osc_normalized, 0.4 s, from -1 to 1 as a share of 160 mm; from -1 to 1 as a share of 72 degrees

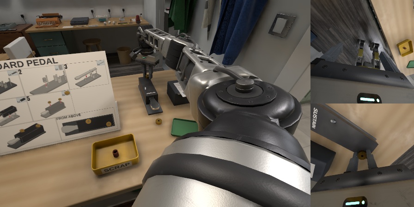R 444 -645 76, 0 0 -100, 100 0 0, 25. L 367 168 315, 0 0 -100, 0 -100 0, 110. Base. Head -61 40. Camera 81 -74 449, 37 -67 -64, -87 -49 0

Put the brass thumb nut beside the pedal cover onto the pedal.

[0.002, 0.001, -0.001, 0.002, 0.000, -0.648, 0.75, 0.000, 0.000, 0.000, 0.000, 0.000, 0.000, -1.00, 0.000, 0.000, 0.000, 0.000, 0.000]
